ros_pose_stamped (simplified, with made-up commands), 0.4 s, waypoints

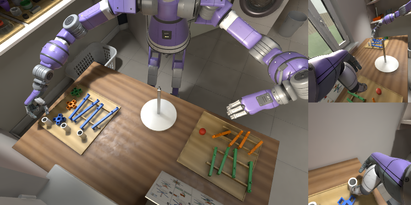R 542 -602 91, 47 28 -84, 51 -86 0, 29, tips 15 17 124, 15 77 125, 6 44 74, -10 40 66. L 499 318 320, -16 -20 -97, -47 88 -11, 45, tips 15 -17 124, 21 -77 125, 4 -77 125, -12 -78 122. Base. Camera 871 59 918, -51 -8 -86, -15 99 -1
right_pose: {position: {x: 0.5420, y: -0.6024, z: 0.0914}, orientation: {x: -0.925, y: -0.253, z: -0.274, w: 0.076}}
right_gripper: {position: 0.0287}
right_thumb: {thumb_x: 0.0153, thumb_y: 0.0168, thumb_z: 0.1245}
right_index: {index_x: 0.0152, index_y: 0.0770, index_z: 0.1253}
right_middle: {middle_x: 0.0060, middle_y: 0.0439, middle_z: 0.0744}
right_ring: {ring_x: -0.0097, ring_y: 0.0399, ring_z: 0.0662}
left_pose: {position: {x: 0.4989, y: 0.3183, z: 0.3199}, orientation: {x: 0.235, y: -0.963, z: 0.081, w: 0.104}}
left_gripper: {position: 0.0451}
left_thumb: {thumb_x: 0.0146, thumb_y: -0.0166, thumb_z: 0.1243}
left_index: {index_x: 0.0210, index_y: -0.0767, index_z: 0.1252}
left_middle: {middle_x: 0.0041, middle_y: -0.0768, middle_z: 0.1248}
left_ring: {ring_x: -0.0124, ring_y: -0.0776, ring_z: 0.1217}
base: {forward: 0.0000, left: 0.0000, turn_left: 0.000}

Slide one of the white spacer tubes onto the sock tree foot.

right_pose: {position: {x: 0.5566, y: -0.5898, z: 0.0623}, orientation: {x: -0.925, y: -0.252, z: -0.274, w: 0.075}}
right_gripper: {position: 0.0286}
right_thumb: {thumb_x: 0.0152, thumb_y: 0.0169, thumb_z: 0.1244}
right_index: {index_x: 0.0152, index_y: 0.0771, index_z: 0.1253}
right_middle: {middle_x: 0.0060, middle_y: 0.0438, middle_z: 0.0747}
right_ring: {ring_x: -0.0097, ring_y: 0.0399, ring_z: 0.0655}
left_pose: {position: {x: 0.4990, y: 0.3183, z: 0.3200}, orientation: {x: 0.235, y: -0.963, z: 0.081, w: 0.104}}
left_gripper: {position: 0.0452}
left_thumb: {thumb_x: 0.0147, thumb_y: -0.0163, thumb_z: 0.1243}
left_index: {index_x: 0.0209, index_y: -0.0764, index_z: 0.1252}
left_middle: {middle_x: 0.0041, middle_y: -0.0769, middle_z: 0.1249}
left_ring: {ring_x: -0.0124, ring_y: -0.0774, ring_z: 0.1216}
base: {forward: -0.0001, left: 0.0001, turn_left: 0.000}
